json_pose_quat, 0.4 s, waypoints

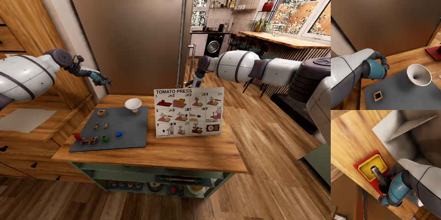R 930 -303 141, 72 31 -62, -69 18 -70, 44, tips 22 16 154, 21 105 155, 8 54 93. L 917 282 219, -20 -33 -92, -97 18 15, 0, tips 45 -95 117, 41 -136 150, 7 -50 80. Base. Head -10 41. Camera 216 -14 593, 74 -13 -66, -17 -99 0
{"right": {"position": [0.930, -0.303, 0.141], "rotation": [0.407, -0.622, 0.651, -0.149], "gripper": 0.044, "thumb": [0.022, 0.016, 0.154], "index": [0.021, 0.105, 0.155], "middle": [0.008, 0.054, 0.093]}, "left": {"position": [0.917, 0.282, 0.219], "rotation": [0.190, 0.638, -0.744, 0.061], "gripper": 0.000, "thumb": [0.045, -0.095, 0.117], "index": [0.041, -0.136, 0.150], "middle": [0.007, -0.050, 0.080]}, "base": [0.000, 0.000, 0.000], "head": [-0.167, 0.714]}

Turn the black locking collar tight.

{"right": {"position": [0.923, -0.302, 0.163], "rotation": [0.408, -0.621, 0.652, -0.151], "thumb": [0.022, 0.014, 0.153], "index": [0.021, 0.102, 0.155]}, "left": {"thumb": [0.044, -0.096, 0.117], "index": [0.040, -0.135, 0.150]}}
